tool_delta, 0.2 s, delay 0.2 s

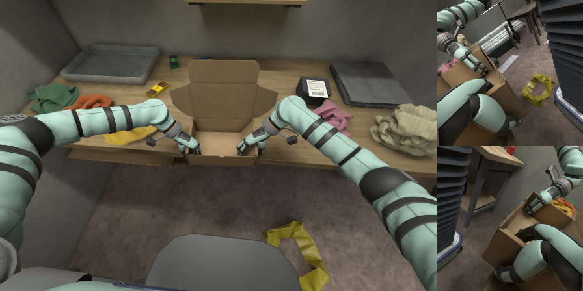R 115 545 330, 4 98 -22, -100 4 1, 43, tips 13 19 105, 18 74 105, 3 76 105. L -107 557 324, -3 97 -23, -100 -1 10, 3, tips 11 -29 104, 14 -45 103, 2 -45 104. Base. Head 6 49. Camera 1373, -1 83 56, 100 1 0

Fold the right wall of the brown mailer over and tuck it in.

R498494501479499500495t500505500i500499500m500499500 L499502505500501499497t504474488i502513494m500504500 E500500
